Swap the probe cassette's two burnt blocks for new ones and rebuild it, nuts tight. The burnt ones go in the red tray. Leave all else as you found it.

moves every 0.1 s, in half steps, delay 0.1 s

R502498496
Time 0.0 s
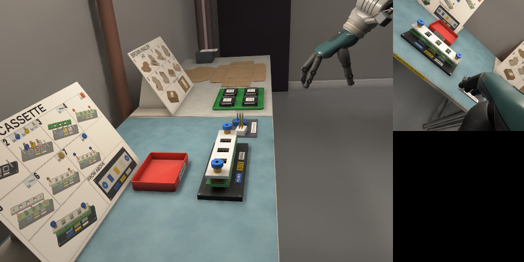C524 R586563463500600500401500514096t515488623i521606624m504606625r487607622l472604602e684512498

B504500500
B514500500
B528500500
R492502498 B540500500
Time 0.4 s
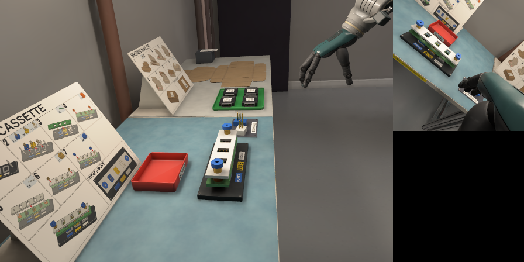C524 R584563463500600500401500514096t515488623i521606624m504606625r487607622l472604602e683512498

B547499500
B548499500
B542499500
B531500500
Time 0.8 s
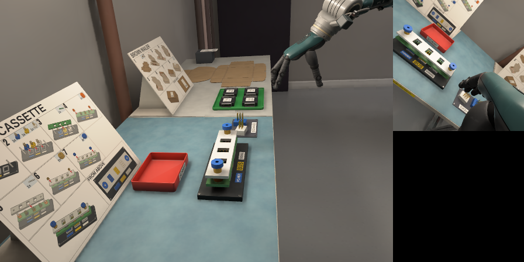C524 R564564466500600499401500514096t515488623i521606624m504606625r487607622l472604602e665512501

B517500500
hold
hold
hold
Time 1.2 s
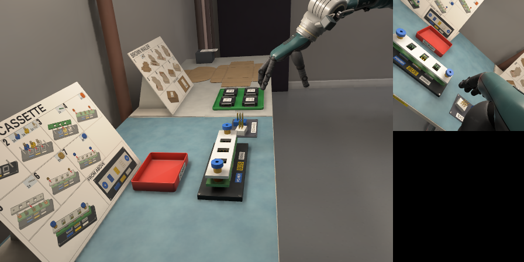C524 R558563467500600500401500514096t515488623i521606624m504606625r487607622l472604602e656512502

hold
hold
hold
hold
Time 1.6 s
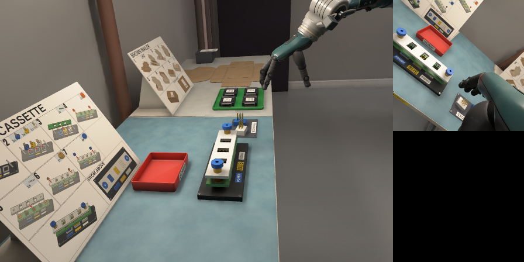C524 R558563467500600500401500514096t515488623i521606624m504606625r487607622l472604602e656512502

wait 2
Rr500499500
Ri501500500m501500500r500480501l501492504
Ri502500500m502500500r501448487l503463506
Ri502500500r502438457l507439486
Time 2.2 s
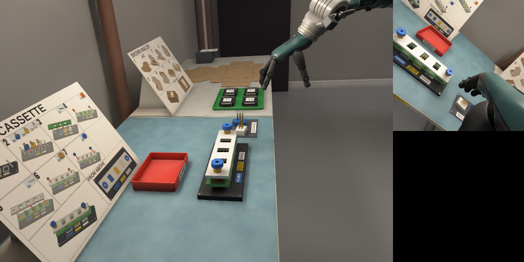C524 R558563467500600500401500514096t515488623i521606624m504606625r487600622l472602603e656512502

Rr502461448l506449460
Rr502488463l504476457
Rr501499488l500496474
Rr500500498l500501489
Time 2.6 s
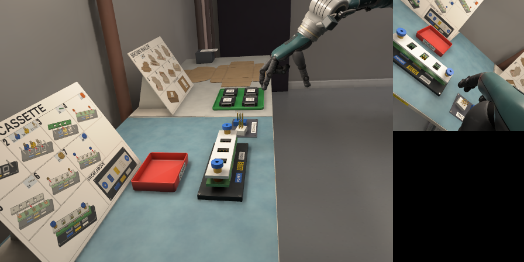C524 R558563467500600500401500514096t515488623i523606624m506606625r490540571l479538571e656512502

Rr500500498
R500500496497502501500l501500498
R498500490493504501500r500500498l500500499
R497500483483506503500e502510501
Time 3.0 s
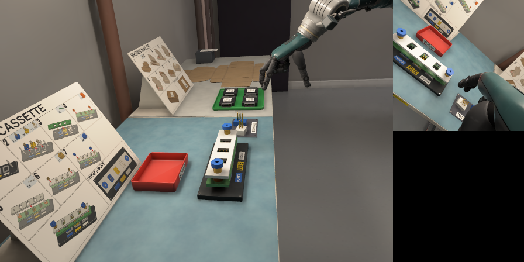C524 R558563467500600499401500514096t515488623i523606624m506606625r490540568l479539560e656512502

R495500473474510503500e505512503
R493498465462516504500e504518504
R489494459454520504500e502524505
R485490454445524504500e504526506
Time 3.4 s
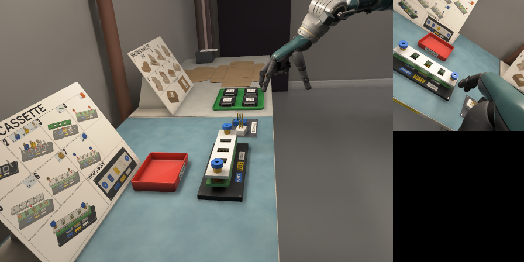C524 R557564461497598481402501522096t515488623i523606624m506606625r490540567l478539559e657514502

R483484449437526502500e502528505
R479476447427530500500e504530506
R475466447417534497500e505530507
R468456451409538495500e501534507
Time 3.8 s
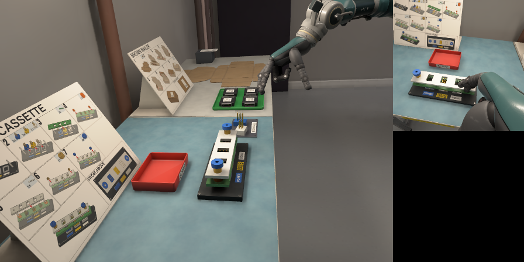C524 R553560450488580442408513537096t515488623i523606624m506606625r490540567l478539559e657520504

R465446458402540492500e499534506
R460438469393540485500e496536507
R455432482386542482500e490542506
R452432498380542477500e488542505
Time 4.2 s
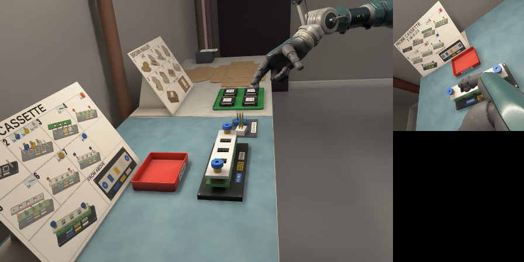C524 R544547441469526409421546540096t515488623i523606624m506606625r490540567l478539559e656527505

R448434515375540474500
R445442535368538469500
R440452553362536468500
R437468569357536465500
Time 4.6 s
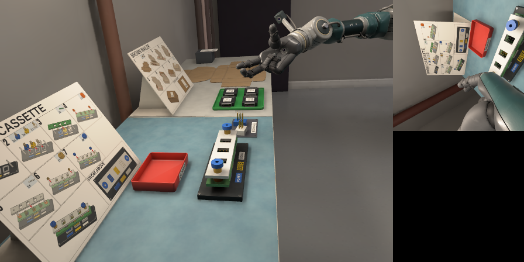C524 R533531446442457431440580501096t515488623i523606624m506606625r490540567l478539559e653536506

R436484584352538465500
R442504596352540465500e464526500
R451528600358542468500e467518499
R464544600367546472500e471514499
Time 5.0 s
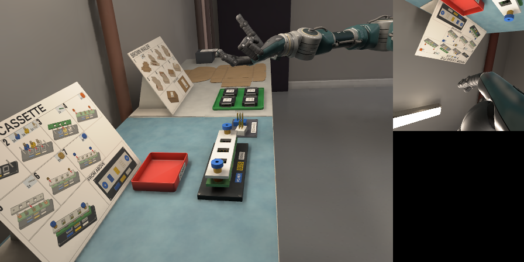C524 R519528467420442512449558436096t515488623i523606624m506606625r490540567l478539559e646543506

R479564592375548474500e474512498
R493576581385550475500e476504499
R506584565393552474500
R515588546400552473500
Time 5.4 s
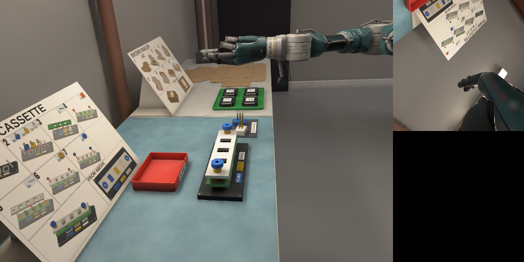C524 R514543490429497570430502429096t515488623i523606624m506606625r490540567l478539559e640545506

R520592523404550473500e473508496
R521590499409550473500e467504495
R518584478410550474500e459502493
R510572456418546477500e449500490
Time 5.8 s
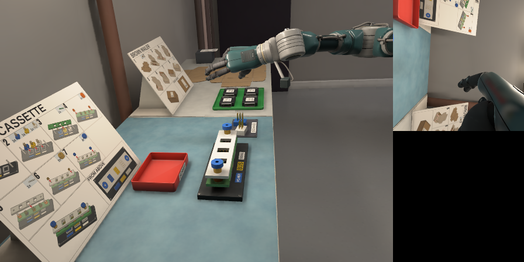C524 R519564496462560570408479468096t515488623i523606624m506606625r490540567l478539559e634547505

R501554445427542482500e452504490
R492538438437538487500e451504487
R487526440449534490500e451498487
R485518444458530490500e453496486
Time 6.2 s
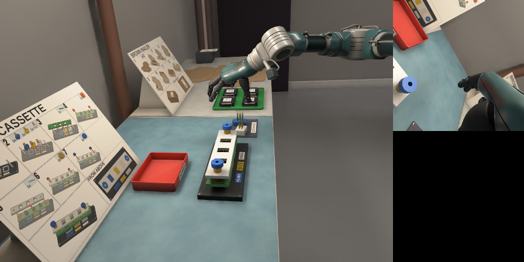C524 R520578484488593534402485508096t515488623i523606624m506606625r490540567l478539559e623548503

R485510448466526492500e461494488
R486506455471522495500e468492489
R489504463478518496500e472500489
R492500471484514497500e478498491
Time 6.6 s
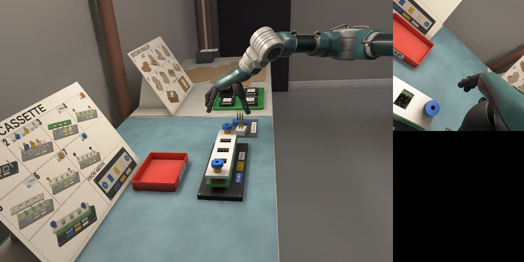C524 R517582473498599510405495530096t515488623i523606624m506606625r490540567l478539559e614546500

R495500478488510496500
R498498486494506499500
hold
hold
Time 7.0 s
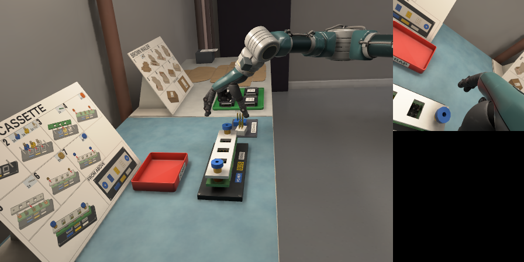C524 R515582468500600500408500538096t515488623i523606624m506606625r490540567l478539559e611546499

hold
hold
hold
R504498496
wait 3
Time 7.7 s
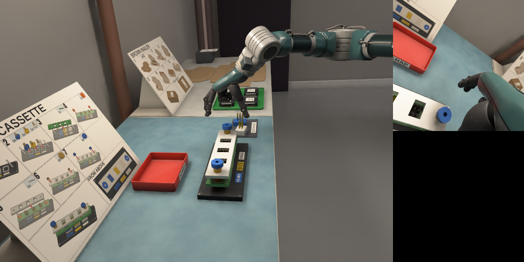C524 R516582468500600500408500538096t515488623i523606624m506606625r490540567l478539559e611546499

R499504493t500504501i500493501m500496500
R498510490498498499500t500510501i500487501m500490500
R499516493t500511501i500486500m500488500
R502516496t500513500i501489500m500488500
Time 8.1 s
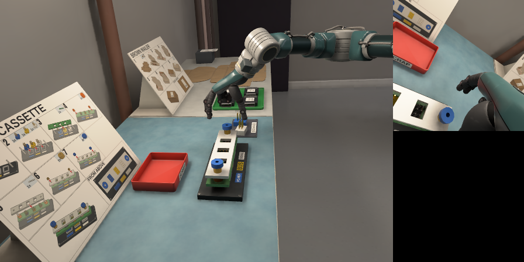C524 R515583467500600500407501537087t515495624i523595625m506599625r490540567l478539559e610547499

R503518499t500512500i501488500m500488500
R501516498t500512500i500494500m500488500
R501516498t500506500i500495500m500495500
R502518496t500504500i500497500m500495500
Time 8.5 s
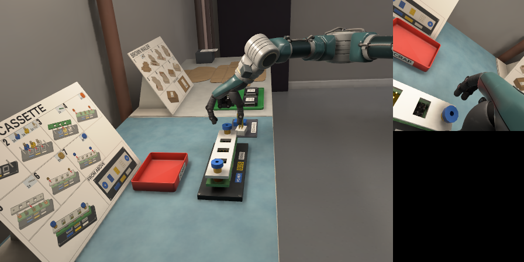C524 R515587467500600499407501537058t515510624i524583625m506584625r490540567l478539559e611548499

R502518496t500501500i500498500m500499500r500500499
R502516496t500508500i499496500m500495500r500501498l501500499
Rt500501500i500499500m501499500r500500499l501500500
R503502499t500509499i500495500m500495499r500500499l500500499
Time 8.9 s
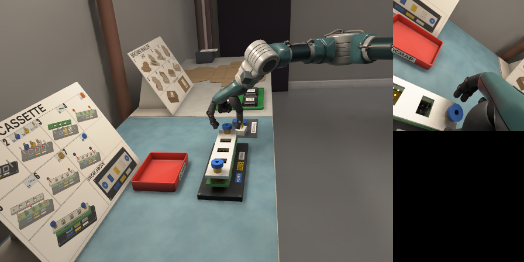C524 R515591467500600499407501537049t515515624i523579625m506580625r490540565l479539559e611549498

Rt500498500i500501500m501500500r500500501l500500501
Rt500501500i500499500m500499500
Rt500498500m500499500
R510500494
R523500489m500499500
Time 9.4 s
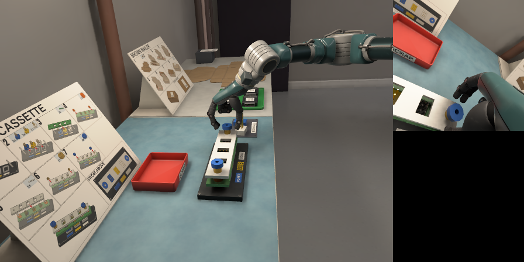C524 R515591467500600499407501537046t515516624i524577625m506578625r490540566l479539560e611549499

R525500477
R512498461
R510500453500500500500
R527498455m501494499
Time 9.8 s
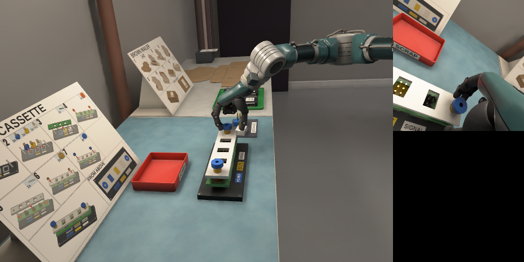C524 R518591464500600500407500538049t515516624i524578625m506583626r490540566l479539560e612550499

R549498482m501490499e531488515
R566498524m499488498
R554500558m498490498
R518502580m497492499
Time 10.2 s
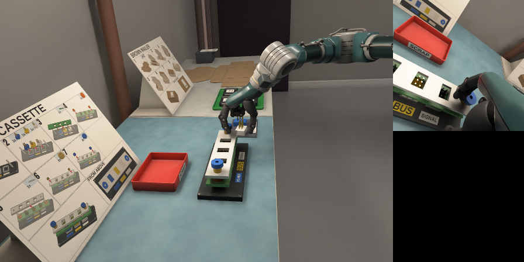C524 R525591458499600499407500535047t515516624i524577625m510580625r490540566l479539560e616548501

R478502558m499500500
R458498517m500503501
R456498481m500505501
R464496464
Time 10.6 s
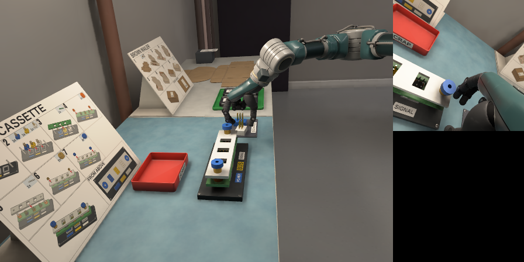C524 R525591471500600499407501537044t515516624i523577625m506574624r490540566l479539560e621547502

R472496448i502503500
R484496438
R505498445i502496500
R530498457i500498500m500496499
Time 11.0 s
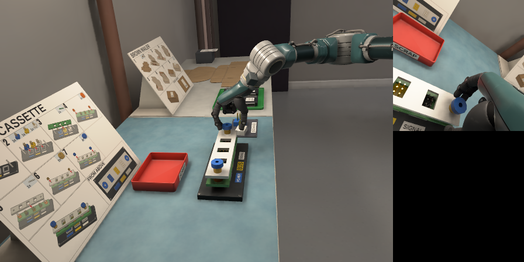C524 R518591463500600500407500538049t515516624i524579625m506581626r490540566l479539560e611549499

R551500487m500494499
R567500526m499493499
R554500558m498492499
R517500580m498497500
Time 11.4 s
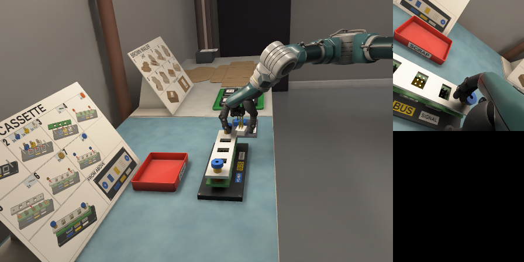C524 R525591459500600499407500536046t515516624i524577625m508577625r490540566l479539560e616549500

R480500555m500501500e510492503
R459500515i500501500m500503500e477496493
R458498481
R464498464
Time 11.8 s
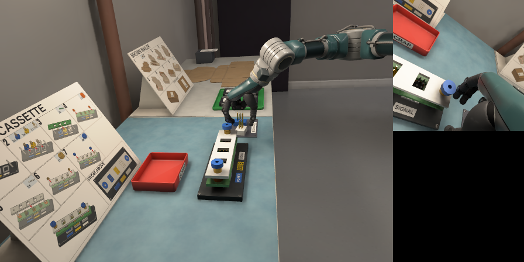C524 R525591471500600499407500538045t515516624i523576625m506576625r490540566l479539560e620547502

R474496458
Ri502498500
hold
R506498496i501497500m501499500
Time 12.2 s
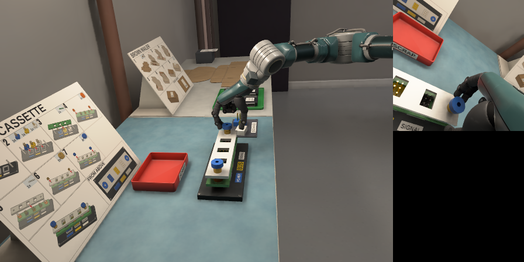C524 R518591466500600500407500538048t515516624i524579625m506578625r490540566l479539560e613548499

hold
R503500486i500497500m501497500
R502500465i499497500
R511500454i499497500
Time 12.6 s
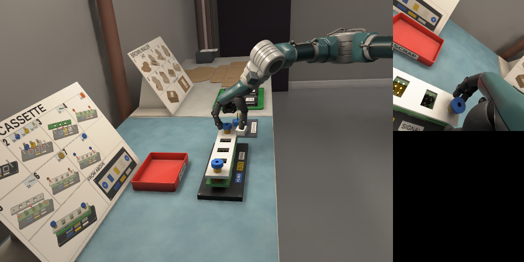C524 R518591465500600500407500538048t515516624i525578625m506580625r490540566l479539560e613549499

R530500457i499500500m500494500
R553500484m500491499
R568500525m499489499
R556500559i500501500m498490498
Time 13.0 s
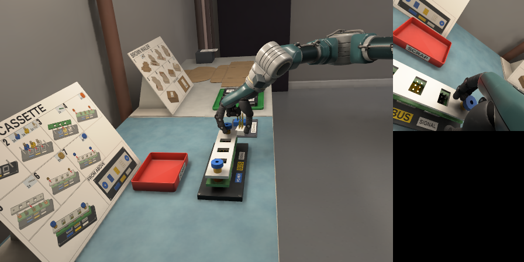C524 R522591458500600500407500536048t515516624i524576625m508582626r490540566l479539560e613549499

R517502578
R480502555m499502500
R459498515m500504501
R458496481m500504501
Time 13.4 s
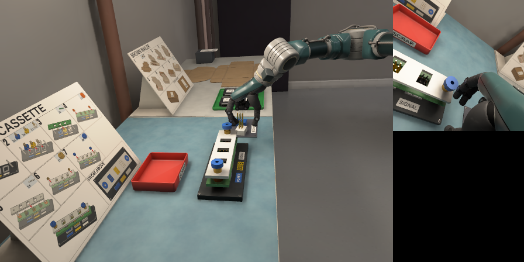C524 R527591471500600499407500537044t515516624i524577625m506573625r490540566l479539560e623547503

R464496464
R476498450e461500485
R487498440m500501500e465502485
R507496445i502495500e480504490
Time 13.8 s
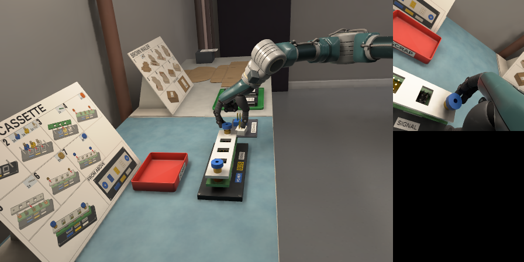C524 R519591467500600500408500538048t515516624i523581626m506577626r490540566l479539560e614549500

R528498456i501498500m501495499e504502502
R552500485m500492499
R567500526i499500500m500491498
R556500559m498490498
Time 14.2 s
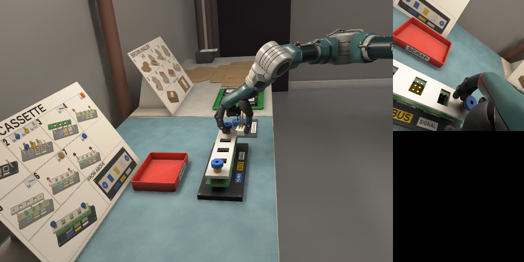C524 R522591458500600500407500536049t515516624i524577626m508583626r490540566l479539560e613549499

R518502580m498496499
R480502555m499500500
R461500516m500503501
R458496481
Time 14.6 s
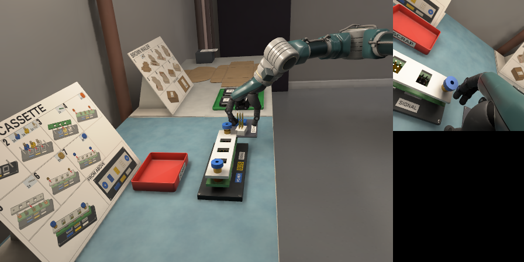C524 R527591471500600499407500537044t515516624i524577626m507574624r490540566l479539560e623547503

R464496464m500503501
R474496449i502502500
R485496439
R507496445i501495500
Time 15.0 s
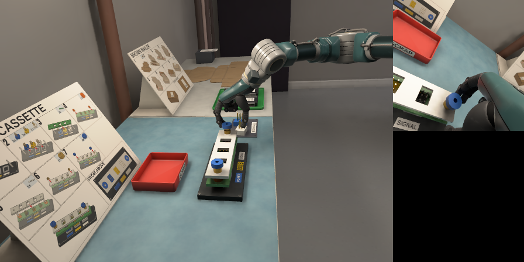C524 R519591467500600500408501538048t515516624i523581626m506577626r490540566l479539560e614549500

R530498457i500498500m501495499
R551498487m500492499
R567500526m499491498e563484526
R556500559m498491498e571480528
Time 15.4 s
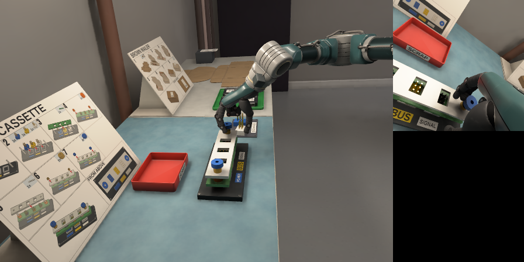C524 R522590458500600499407500537049t515516624i524577626m508583626r490540566l479539560e613550499

R519502579m498497499e551486518
R480502555m499501501e511494505
R460498518m500503501e478500494
R460496482e459510484
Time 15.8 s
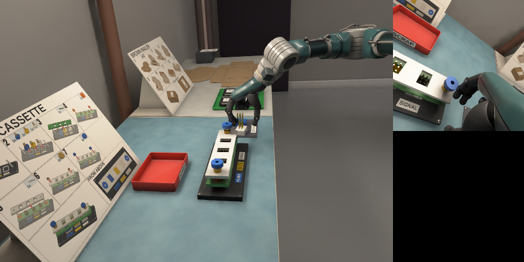C524 R527591471500600499407500537044t515516624i524577626m506574624r490540566l479539560e623547503

R465496463i500501500m500502500e459508484
R476498459e463510484
Re482508491
Ri501495499
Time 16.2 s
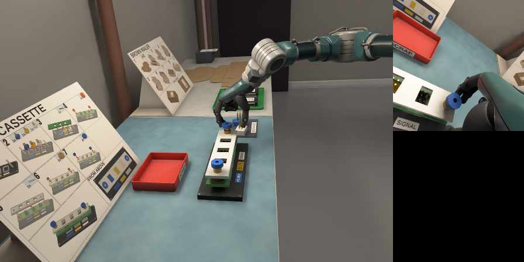C524 R519590467500600500407500538048t515516624i523581626m506577625r490540566l479539560e614548500

hold
Ri500496499
R503500484i500495500m501498500
R500500464
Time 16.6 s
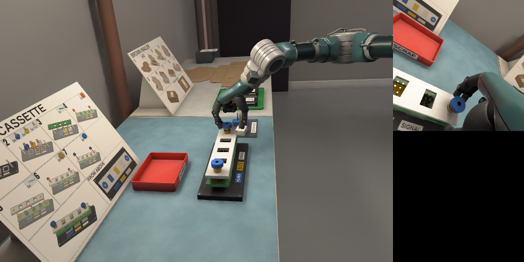C524 R519590466500600500407500538048t515516624i524580625m506579625r490540566l479539560e613549499

R510500453i500495500m501497500
R528500456i500499500m501494499
R553500484i500502500m500491499
R568500525m499489498
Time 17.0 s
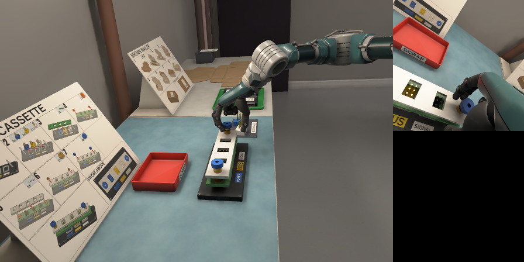C524 R519590459500600500407500537048t515516624i524575625m508584626r490540566l479539560e611549498

R556500559m498490498
R518500580m497496499
R481504557m499501500
R461500516m500504501
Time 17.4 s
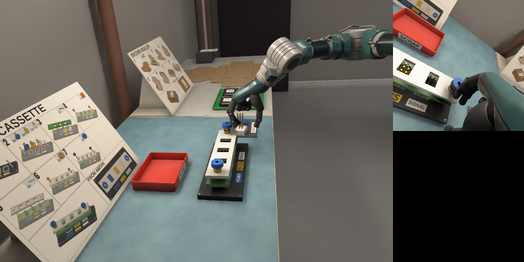C524 R529590468500600500407500537044t515516624i524577625m507572624r490540566l479539560e623547503

R459498480m500505501e458504486
R465496463502500501500e458500486
R467496464
R469496482
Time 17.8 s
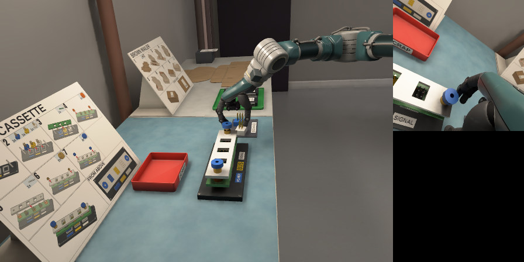C524 R521591469500600500407500538048t515516624i523582625m506577625r490540566l479539560e616548501

R477496502i500496500
Ri500499500
Rt500505500i500495500m500495500
hold
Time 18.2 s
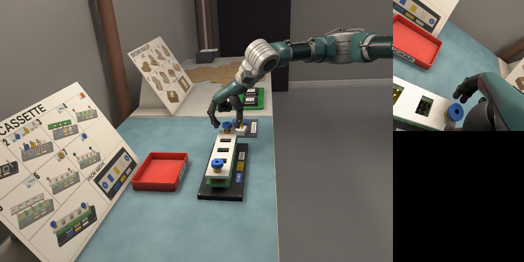C524 R515590467500600500407500537046t515516624i524577625m506577625r490540566l479539560e611548499

Ri500495500m500495500
Rt500503500i500495500m500495500
Rt500503500i500495500m500495500
Rt500503500i500495500m500495500
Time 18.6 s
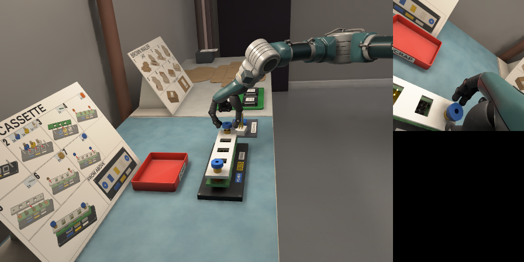C524 R515590467500600500407500537035t515521624i524570625m506571625r490540566l479539560e611548499

Rt499504500i500495500m500495500
Ri500495500m500495500
Rt500504500i499500500m500495500
Rt500504500m500500499
